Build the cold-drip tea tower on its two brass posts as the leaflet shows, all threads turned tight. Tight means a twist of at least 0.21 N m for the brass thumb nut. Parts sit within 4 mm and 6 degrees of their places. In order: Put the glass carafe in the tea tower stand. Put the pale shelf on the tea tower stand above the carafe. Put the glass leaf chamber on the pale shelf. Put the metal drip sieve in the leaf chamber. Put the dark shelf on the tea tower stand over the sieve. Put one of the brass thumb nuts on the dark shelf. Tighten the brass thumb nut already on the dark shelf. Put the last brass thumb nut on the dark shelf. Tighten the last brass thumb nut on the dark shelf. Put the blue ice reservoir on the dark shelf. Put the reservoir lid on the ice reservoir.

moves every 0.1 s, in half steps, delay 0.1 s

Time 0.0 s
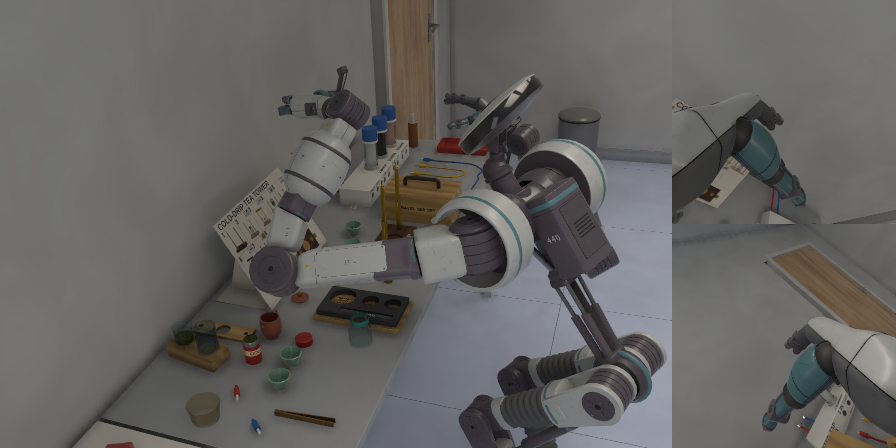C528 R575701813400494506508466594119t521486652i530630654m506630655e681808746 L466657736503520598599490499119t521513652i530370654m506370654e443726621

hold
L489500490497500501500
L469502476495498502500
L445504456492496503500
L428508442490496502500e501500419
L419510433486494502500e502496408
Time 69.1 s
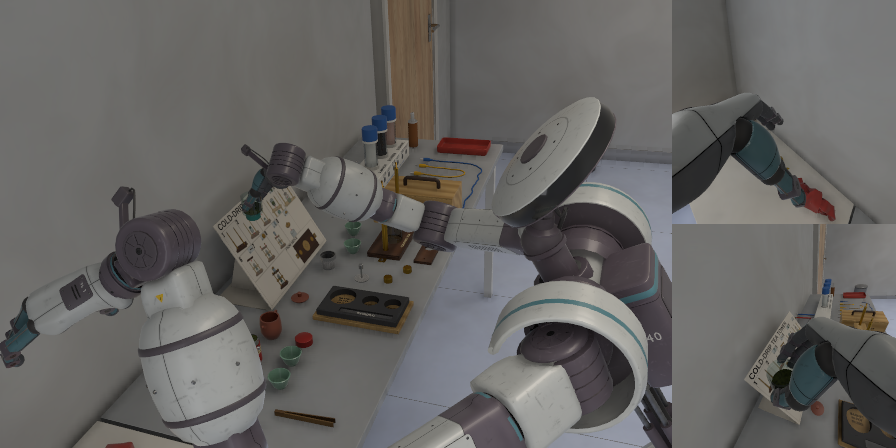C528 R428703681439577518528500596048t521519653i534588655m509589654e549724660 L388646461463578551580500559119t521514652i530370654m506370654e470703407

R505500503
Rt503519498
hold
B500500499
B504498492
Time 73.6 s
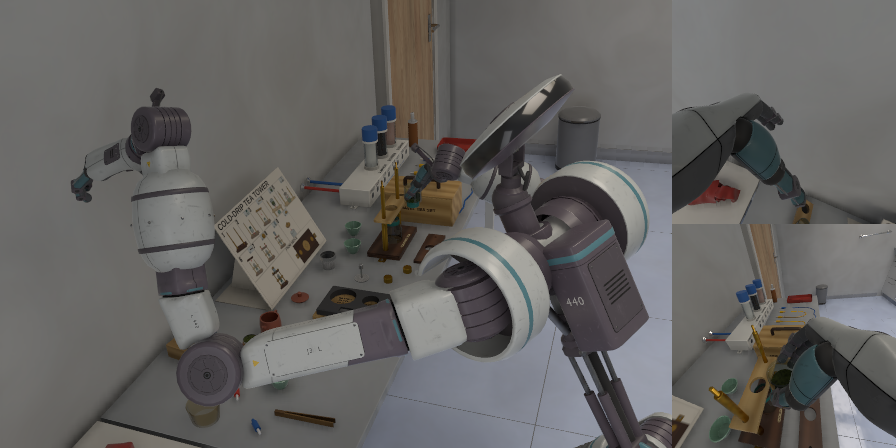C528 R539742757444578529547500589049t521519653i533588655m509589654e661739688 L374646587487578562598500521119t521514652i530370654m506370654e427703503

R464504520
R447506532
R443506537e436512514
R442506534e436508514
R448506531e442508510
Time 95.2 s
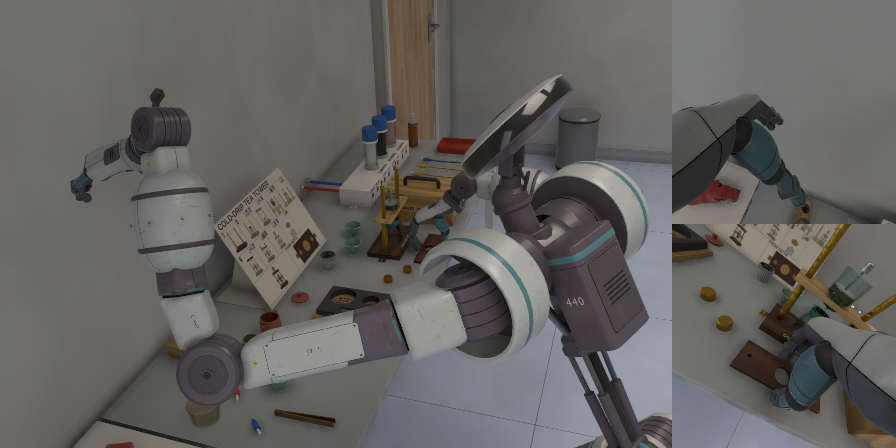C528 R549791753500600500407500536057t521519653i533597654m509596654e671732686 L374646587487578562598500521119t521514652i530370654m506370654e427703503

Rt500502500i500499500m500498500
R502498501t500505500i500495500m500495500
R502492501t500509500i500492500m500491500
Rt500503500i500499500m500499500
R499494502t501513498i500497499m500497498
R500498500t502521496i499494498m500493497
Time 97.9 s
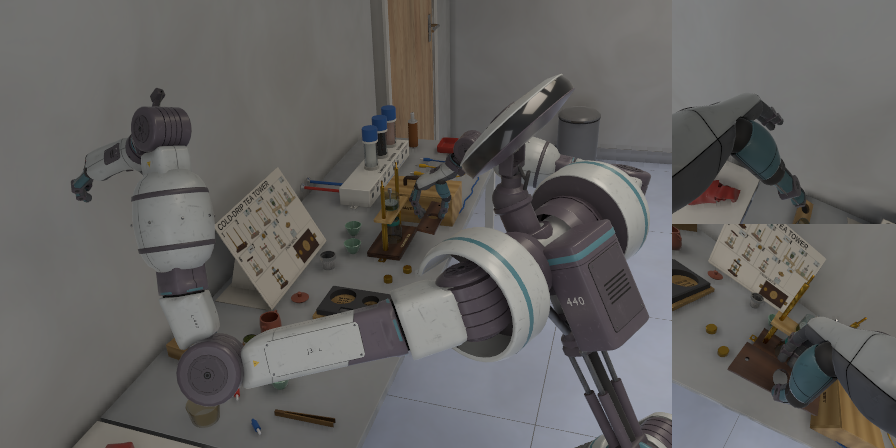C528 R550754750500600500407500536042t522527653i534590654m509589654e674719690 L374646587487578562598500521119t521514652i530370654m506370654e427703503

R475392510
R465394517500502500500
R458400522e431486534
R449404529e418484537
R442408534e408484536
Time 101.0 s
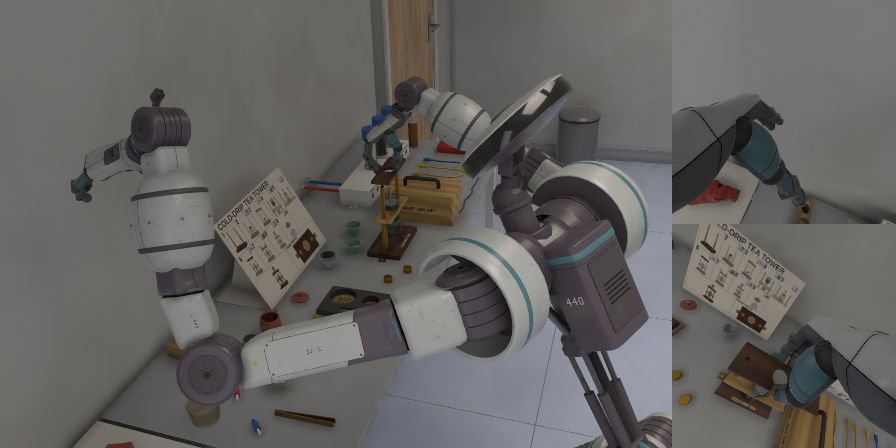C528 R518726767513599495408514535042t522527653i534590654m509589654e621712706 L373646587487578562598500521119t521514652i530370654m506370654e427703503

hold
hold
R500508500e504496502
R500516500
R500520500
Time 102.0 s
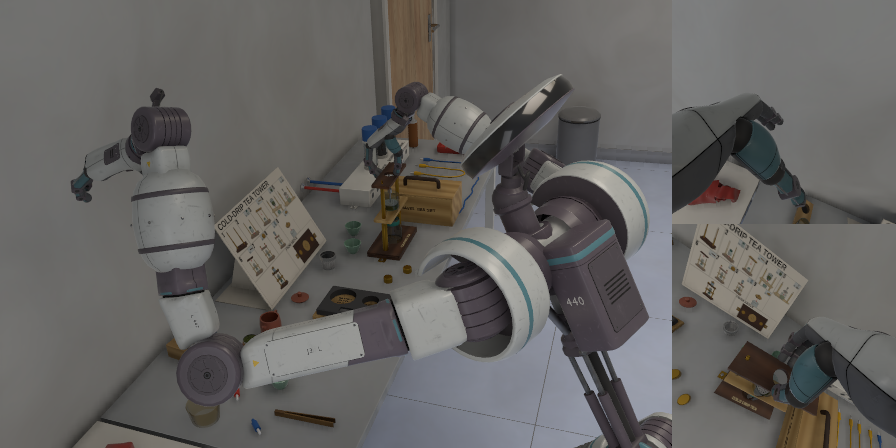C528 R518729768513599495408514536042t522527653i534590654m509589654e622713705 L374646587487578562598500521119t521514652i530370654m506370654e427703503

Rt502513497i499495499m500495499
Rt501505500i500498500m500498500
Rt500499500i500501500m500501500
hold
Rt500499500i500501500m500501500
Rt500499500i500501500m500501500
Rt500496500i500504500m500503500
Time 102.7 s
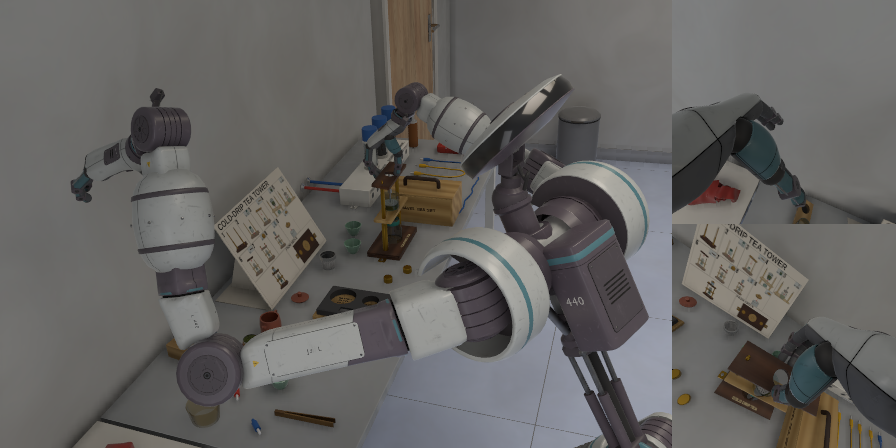C528 R518729768513599495408514536044t522526653i534591654m509591654e623713705 L374646587487578562598500521119t521514652i530370654m506370654e427703503

Rt500491500i500507500m500507500
Rt500486500i500510500m500510500
Rt500489500i500507500
Rt500496500
hold
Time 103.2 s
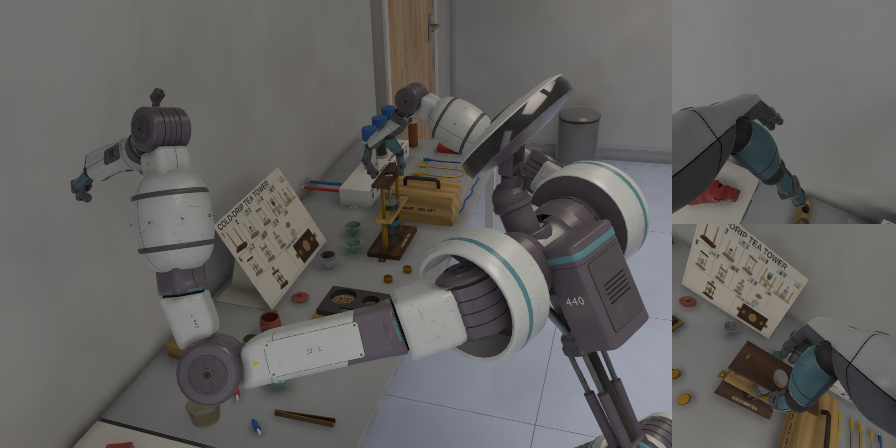C528 R518730768513599495408514536067t522513653i534601655m510601654e623713705 L374646587487578562598500521119t521514652i530370654m506370654e427703503

R500496500
R500476500
R498452495
R496434471500504500500
R492432443502510501500
R492442419503516504500
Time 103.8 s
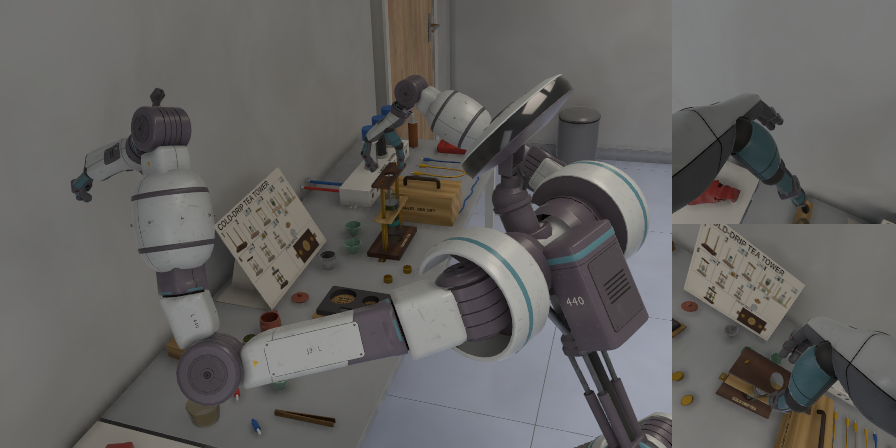C528 R518720764513599495408514537066t522514653i534601655m510601654e622710706 L374646587487578562598500521119t521514652i530370654m506370654e427703503

R493456404503520504500
R495480394500524504500
R496500392500526504500e536516495
R499528395500528504500
R502546402501528503500
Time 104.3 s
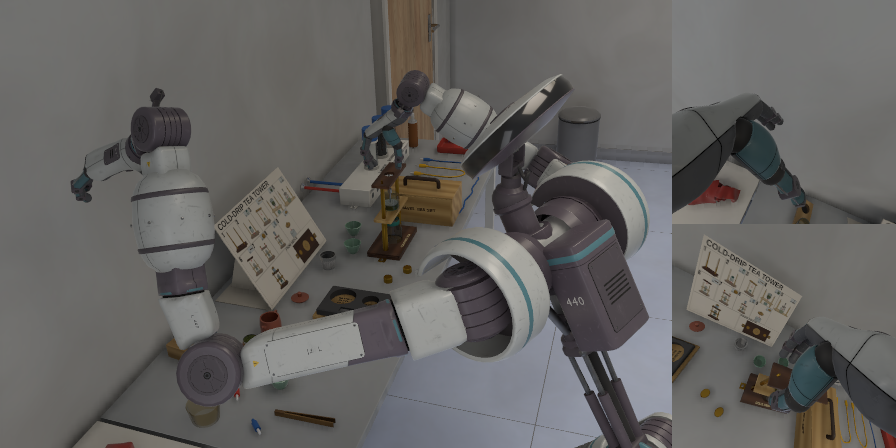C528 R516713739508600495417509555066t522514653i534601655m510601654e631713705 L374646587487578562598500521119t521514652i530370654m506370654e426703503

R504566411501526503500
R506578421501526503500
R508588431501526503500
R510594441501526503500
R512600451501528503500e527540480
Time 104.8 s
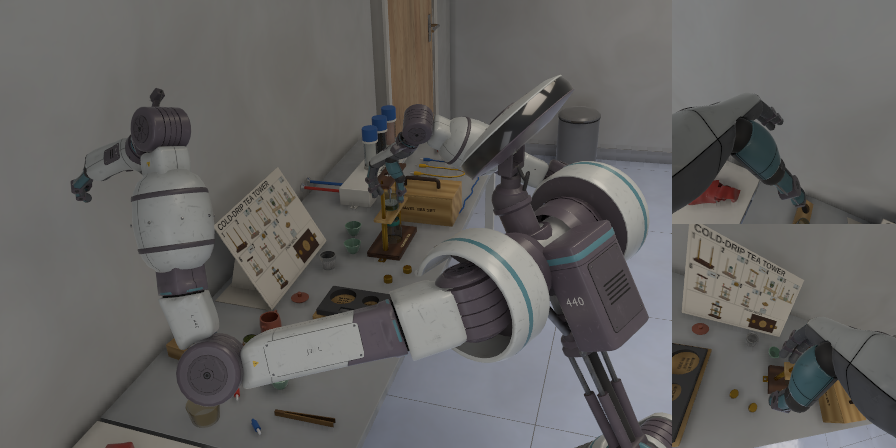C528 R517731718504600496433505574066t522514653i534601655m510601654e639724700 L374646587487578562598500521119t521514652i530370654m506370654e426703503

R514604462502530501500
R516606476502532501500
R515608487504532502500
R516608499504532502500
R516602508504532502500e512538479
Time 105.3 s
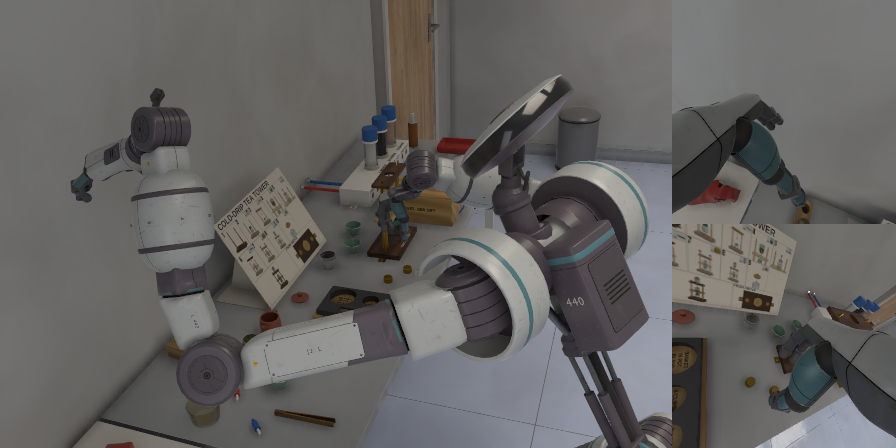C528 R521758712501600498455502589066t522514653i534601655m510601654e644736694 L374646587487578562598500521119t521514652i530370654m506370654e427703503

R516582514504526500500
R511558514503518499500
R505530509
R503512504500504500500
hold
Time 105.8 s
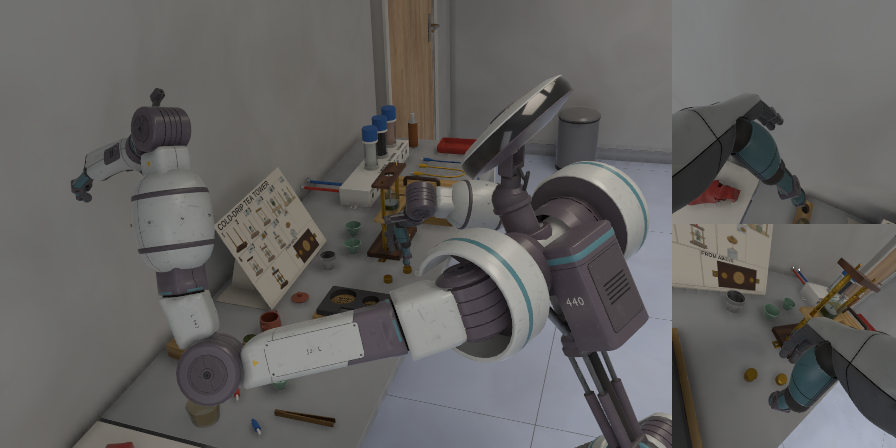C528 R524774714500600499471501596066t522514653i534601655m510601654e646741692 L374646587487578562598500521119t521514652i530370654m506370654e426703503

hold
hold
R486512496t500505500i500496500m500497500
R470526493t500509500i500493500m500493500
R459538487t500511500i500490500m500490500
R458538487502498501500t499505500i500498500m500494500
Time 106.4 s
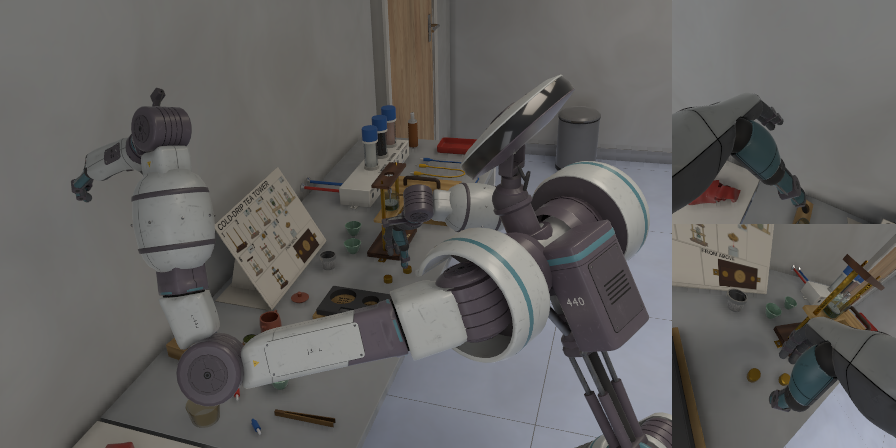C528 R520777713500600499472501596056t522520653i534596655m509597654e641744691 L374646587487578562598500521119t521514652i530370654m506370654e426703503

R464540487t500503500i500498500m499499500
R473538492t500499500i500499500m499500500
R483534494t500502500i500495500m500496500
R492530498t500504500i500495500e495506496
R498528499t499500500i500499500m500499500
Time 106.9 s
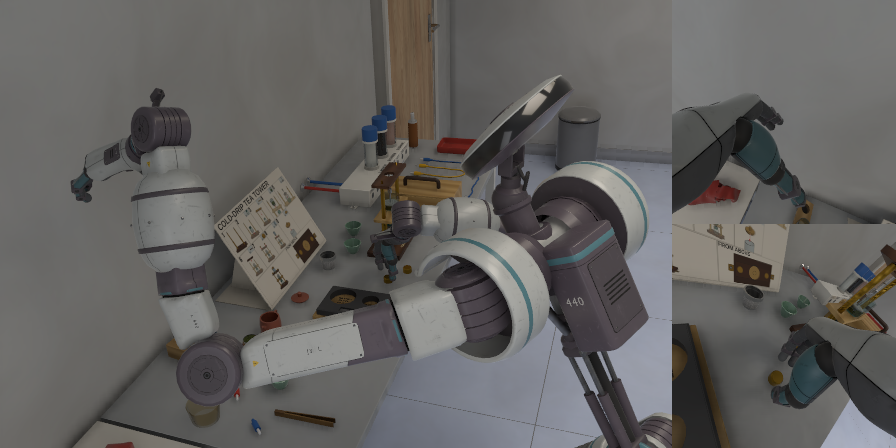C528 R513787711500600500471500596046t522524653i534591655m509591654e636749689 L374646587487578562598500521119t521514652i530370654m506370654e426703503

R500526500t500506499i500498500m500499500
Rt500501500i500499500
R500506500t500502500
Rt500506499i500496499m500497499
Rt501509498i499495499m500495499
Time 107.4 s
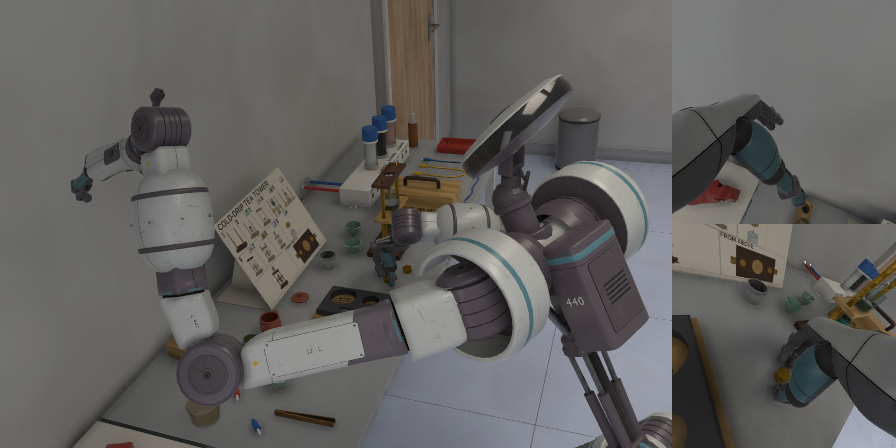C528 R513791711500600500471500596039t521528653i534588654m509589654e636750688 L374646587487578562598500521119t521514652i530370654m506370654e427703503

Rt501509498
Rt501509498i499495499m500495499
Rt500508499i500495500m500496500
R500496500m500496499
R500490500t500505500i500496500m500497500
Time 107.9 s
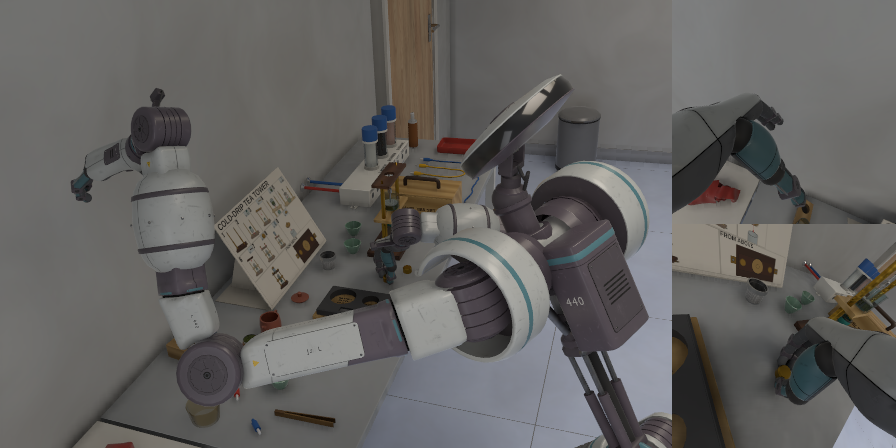C528 R513791711500600500471500596021t522540651i533582654m509582653e636750688 L374646587487578562598500521119t521514652i530370654m506370654e427703503

R500478500t501506499i500494499m500496499
R496460500t501507499m500495500
R481434502t501508498i499494498
R463414504501496498500t501509498i499494499e452474522
R446404507501494498500i499493499m500495499e435468525
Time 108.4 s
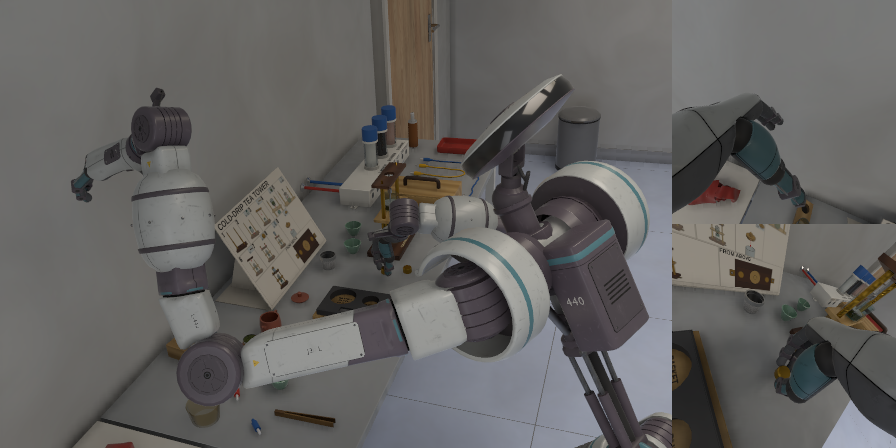C528 R509778711500600500470500595020t522540652i533580654m509580654e631747691 L374646587487578562598500521119t521514652i530370654m506370654e427703503

R438402508500494500500t501510498e427468523
R435404507500494500500e424468521
R437402506500492500500t502511497i499493498m499495498
R436402505500492500500
R437402503500492500500
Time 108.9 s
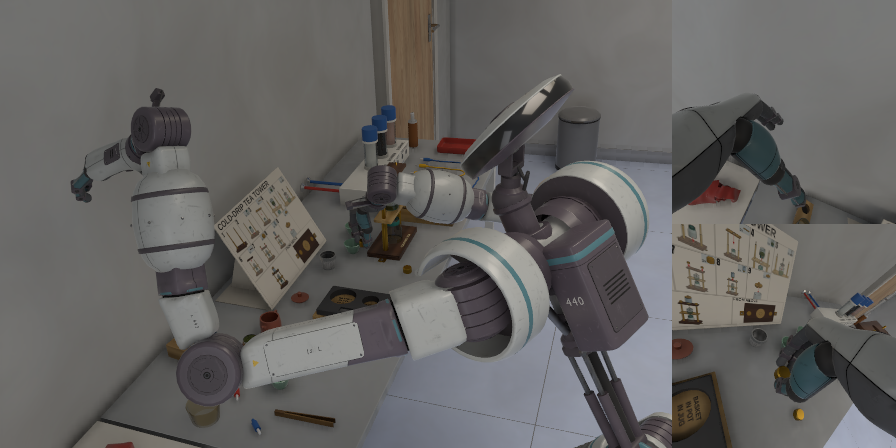C528 R493754713500600500464500593019t522540652i534579654m509579654e612738696 L374646587487578562598500521119t521514652i530370654m506370654e427703503

R437402501502492501500e423452512
R437402501502492501500e424448511
R436402500502492501500e423446508
R437404497500492500500e422446505
R438404495500492500500e426442502
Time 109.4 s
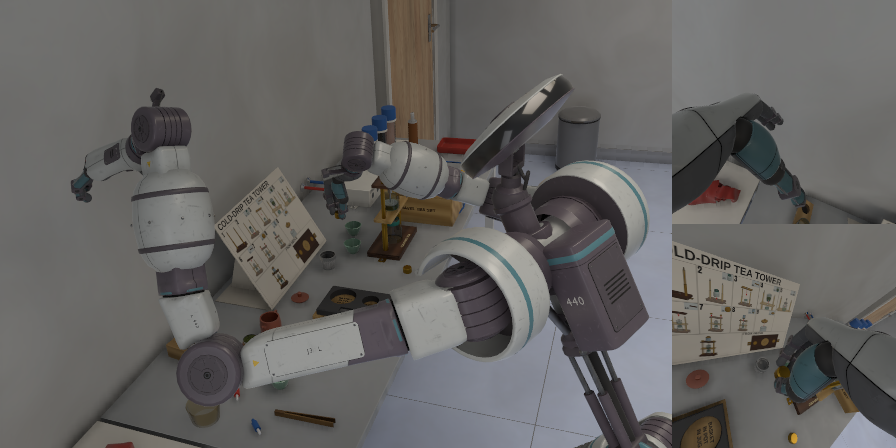C528 R477729713501600500458500591019t522540652i534579654m508579654e592725698 L374646587487578562598500521119t521514652i530370654m506370654e427703503

R436402494501490503500e428440499
R438402491502490501500e429438495
R442408488502490501500e433440492
R452424488502492501500e444448491
R466446493499494502500
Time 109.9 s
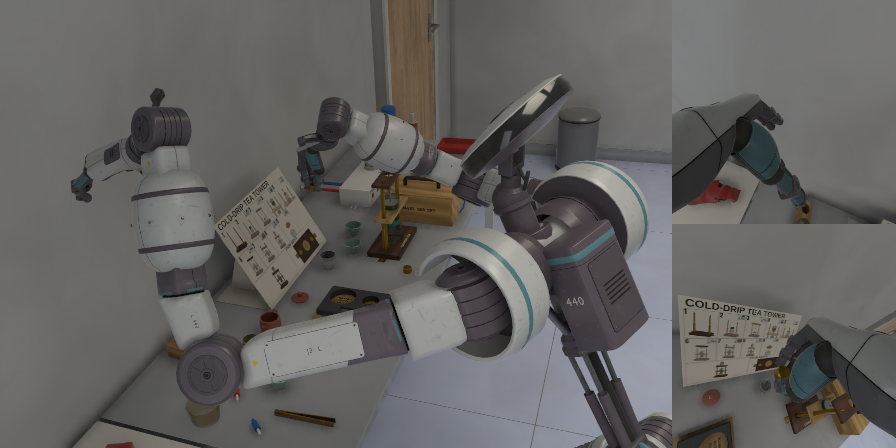C528 R462706710500600501450500587019t522540652i534579654m508579654e574710697 L374646587487578562598500521119t521514652i530370654m506370654e427703503

R484472497
R494490499
R500498500502500501500
hold
hold
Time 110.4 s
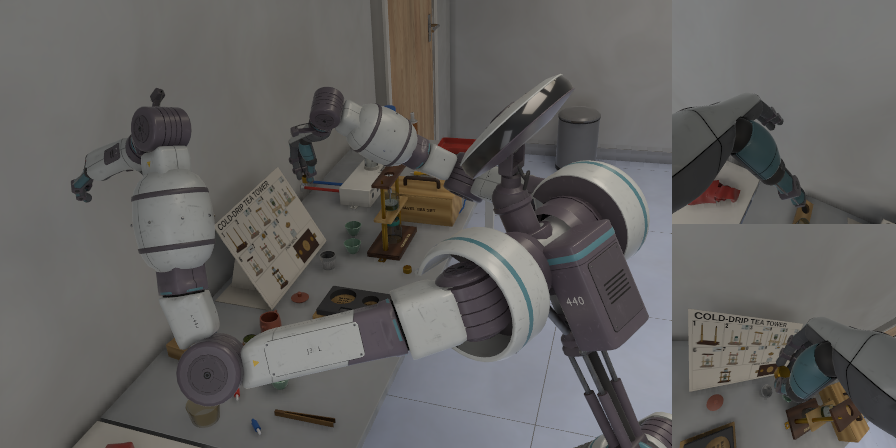C528 R460702710500600501449499586019t522540652i534579654m508579654e572707696 L374646587487578562598500521119t521514652i530370654m506370654e427703503

Rt502512497i499492498m500495499 B500499500
B500496500
B501493500
B501491500
R503500504 B501488500
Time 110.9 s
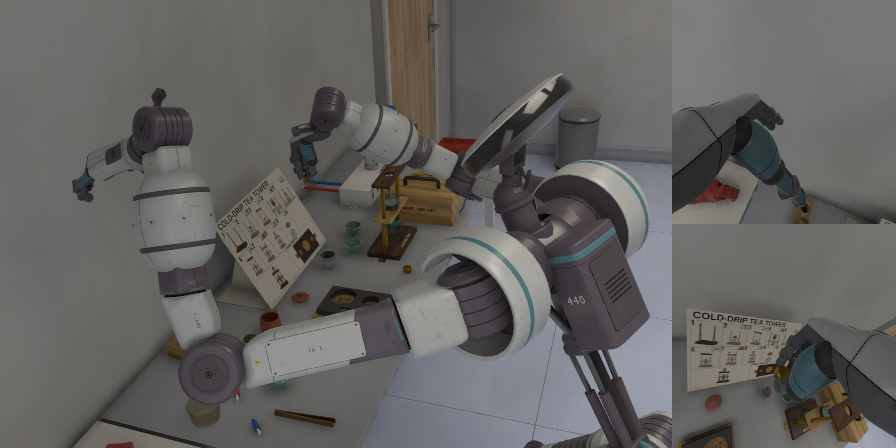C528 R461702712500600501449499586019t523540653i534579655m509578654e573707698 L375646588487578562598500521119t521514652i530370654m506370654e428703505

B501485500
B501482500
B502480500
B502478500
B502475500
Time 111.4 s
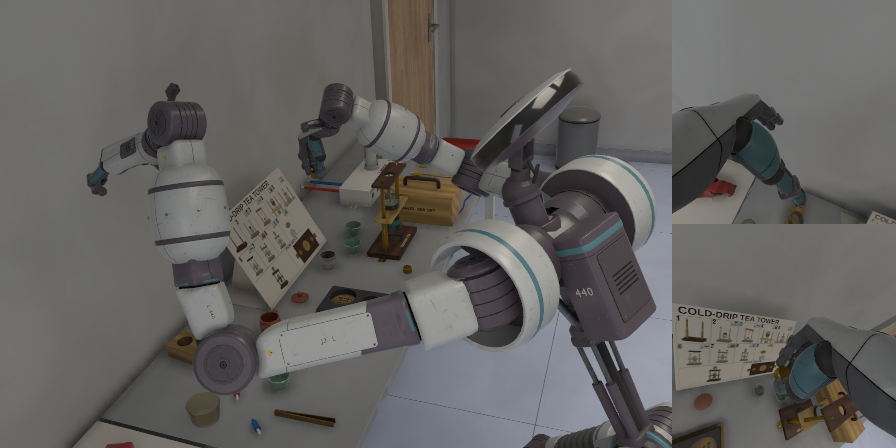C528 R468702719500600501449499586019t523540653i534579655m509578654e580707705 L381646595487578562598500521119t521514652i530370654m506370654e434703512

B502473500
B503471500
B503469500
B503467500
B503465500
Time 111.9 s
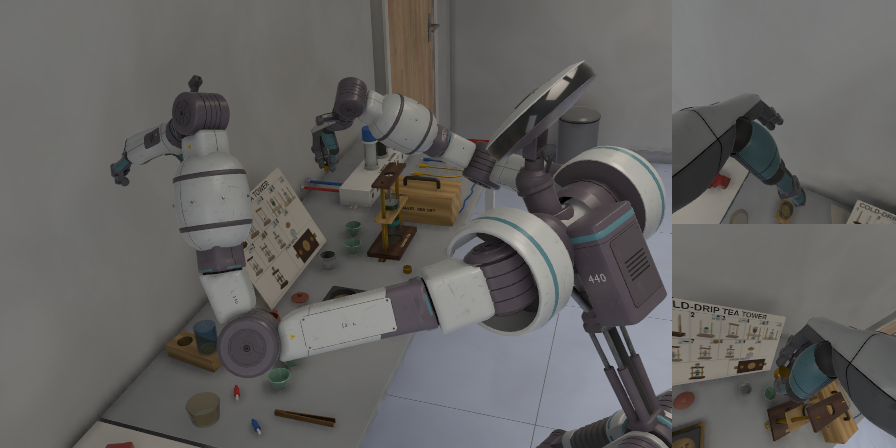C528 R477702730500600501449499586019t523540653i534579655m509578654e589707716 L391646607487578562598500521119t521514652i530370654m506370654e444703523

B503464500
B503462500
B503461500
B503460500
B504459500
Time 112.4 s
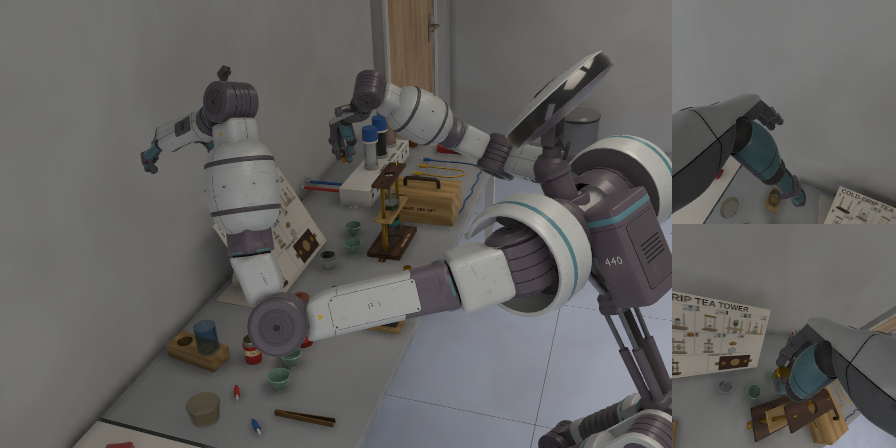C528 R490702745500600501449499586019t523540653i534579655m509578654e602707731 L404646621487578562598500521119t521514652i530370654m506370654e457703538

B504458500
B504458500
B503457499
B503457499
B503457500
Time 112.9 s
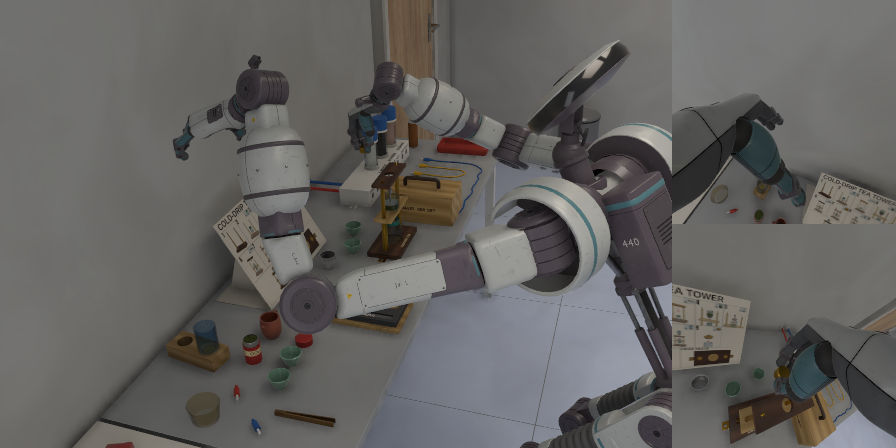C528 R505702761500600501449499586019t523540653i534579655m509578654e617708747 L418646638488578562598500520119t521514652i530370654m506370654e471703555

B504458500
B504458500
B504458500
B504459500
B503460500
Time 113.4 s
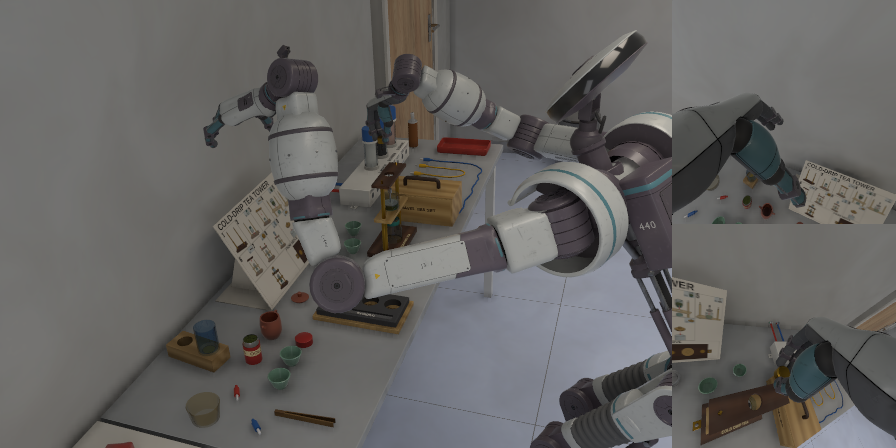C528 R519702777500600501449499586019t523540653i534579655m509578654e631708763 L432646654487578562598500520119t521514652i530370654m506370654e485703571

B503461500
B503462500
B503464500
B503465500
B503467500
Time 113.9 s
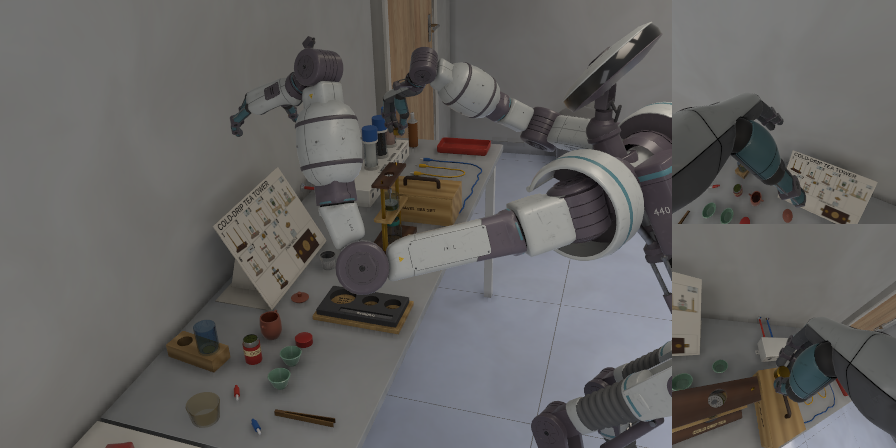C528 R532702792500600501449499586019t523540653i534579655m509578654e644708777 L445646669487578562598500520119t521514652i530370654m506370654e498703585

B503469500
B502471500
Ri498491498m501496499 B502473500
B502475500
B502478500
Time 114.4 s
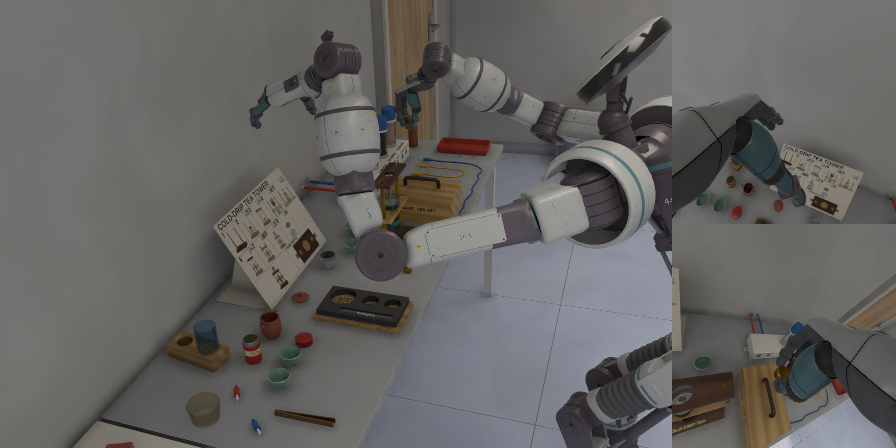C528 R541702803500600501449499586019t523539653i533579655m509579655e653708788 L455646679487578562598500520119t521514652i530370654m506370654e508703596

B502480500
B502483500
B501485500
B501488500
B501491500
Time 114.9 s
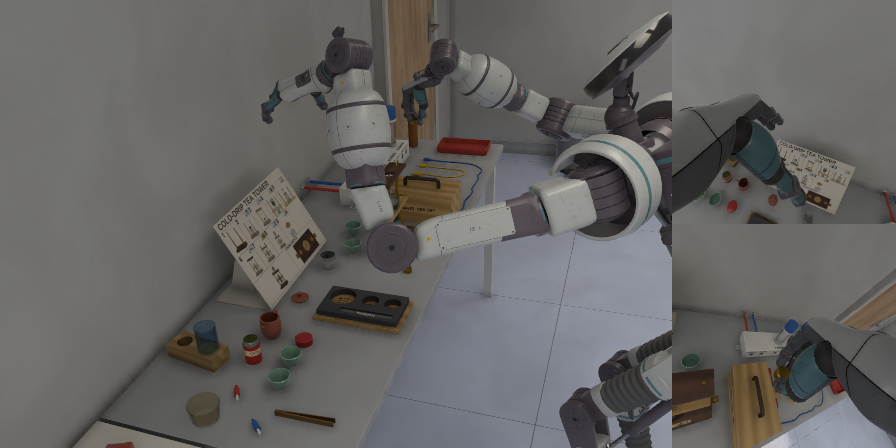C528 R547702809500600501449499586019t523539653i533579655m510579655e659708795 L460646686487578562598500521119t521514652i530370654m506370654e513703602

B501494500
hold
hold
hold
hold
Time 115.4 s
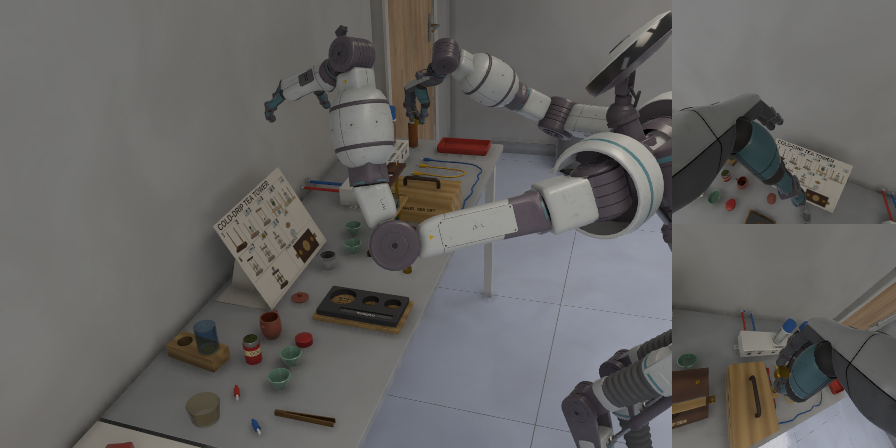C528 R548702810500600501449499586019t523539653i533579655m510579655e660708796 L461646687487578562598500521119t521514652i530370654m506370654e514703604

hold
hold
R485514489500496500500
R471528473498492499500
R459546452498486499500
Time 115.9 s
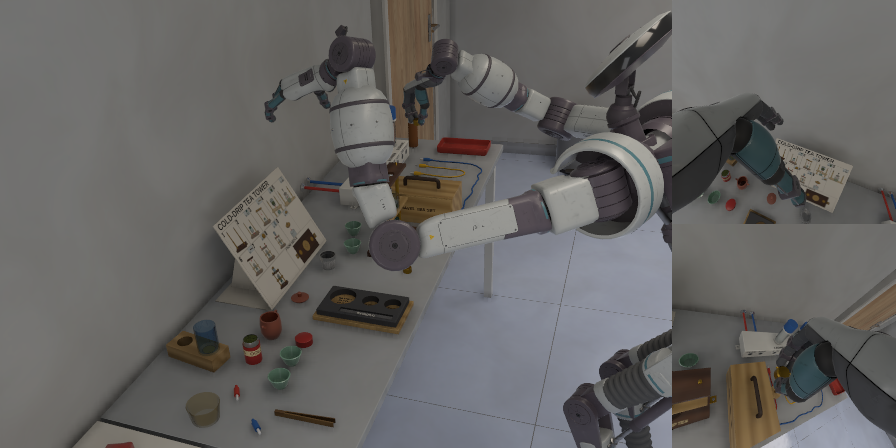C528 R545705808500600500447500585019t523539653i533579655m510579655e658709795 L461646687487578562598500521119t521514652i530370654m506370654e514703604

R458552438500484500500
R462562431500486500500
R469560434499492502500
R477552447499494502500e489528486
R485538462
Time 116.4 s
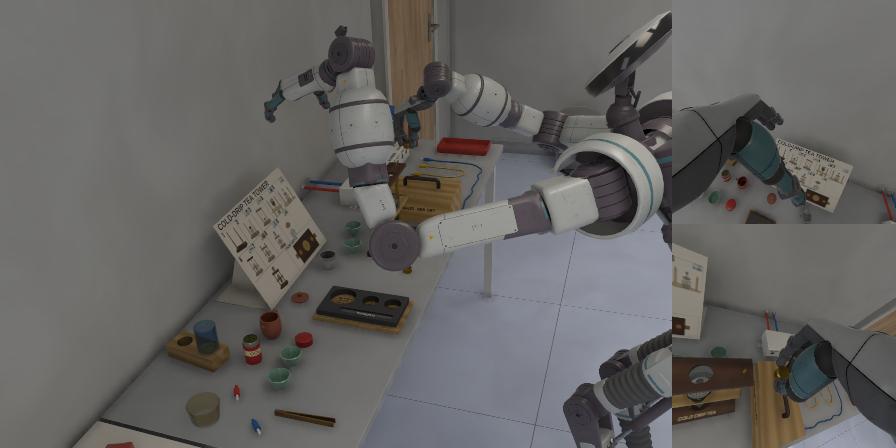C528 R536719793500600500439500579019t523539653i533579655m510579655e654718790 L461646687487578562598500521119t521514652i530370654m506370654e514703604

R492518479
hold
R500500500
hold
hold
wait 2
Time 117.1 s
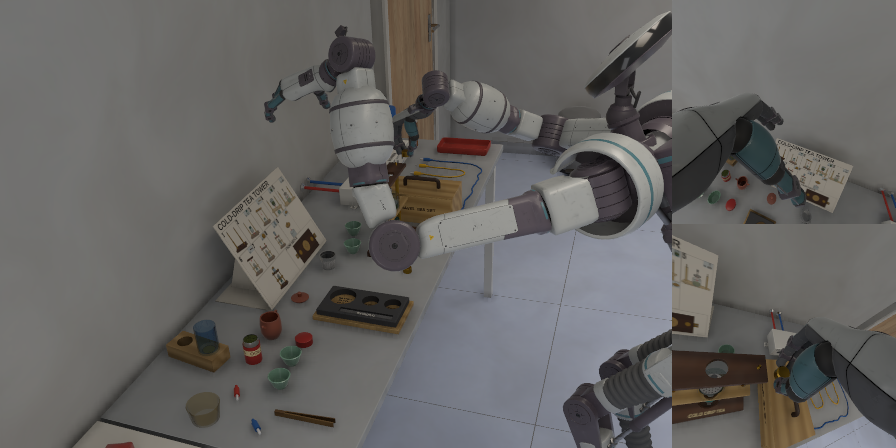C528 R535722790500600500438500579019t523539653i533579655m510579655e653719789 L461646687487578562598500520119t521514652i530370654m506370654e514703604

R481504489
R463508476
R455510470
R460510477
R477514487
R494516495
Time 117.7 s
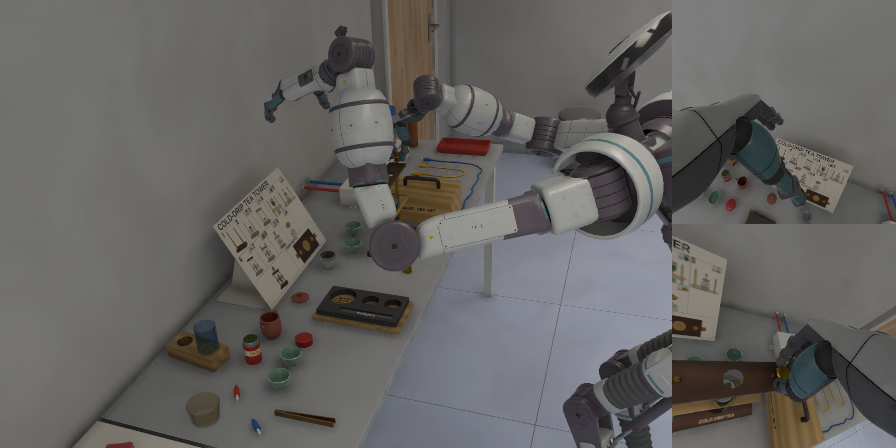C528 R527724785500600500438500579019t523539653i533579655m510579655e645719785 L461646687487578562598500521119t521514652i530370654m506370654e514703604

R502512501
hold
hold
hold
R503504499
